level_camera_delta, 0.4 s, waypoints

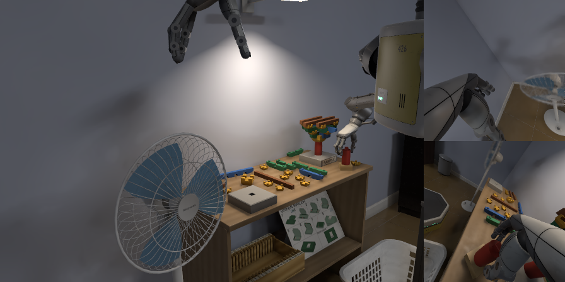R 686 532 1660, 0 100 0, -94 0 -33, 61, tips 12 13 134, 26 90 135, 6 90 135, -11 43 71. L 1 -2 625, 0 100 0, 100 0 -2, 104, tips 9 10 133, 25 -112 135, 6 -113 135, -11 -113 131. Base. Camera 629, -1 26 97, 100 5 0

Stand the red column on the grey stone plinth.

R500500500500500500490t501506500i500495500m500495500r500500500 L500500500 B500500500
